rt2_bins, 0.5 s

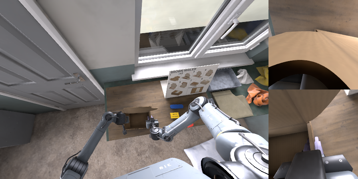R 265 -179 33, 58 -14 -80, -22 -98 1, 14. L 298 44 74, -1 -4 -100, -21 -98 4, 37. Base. Head -17 69. Camera 214 -17 964, 35 -10 -93, -29 -96 0

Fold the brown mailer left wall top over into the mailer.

0 128 128 128 128 128 128 231 130 132 119 130 120 127 157 128 128 128 128 128
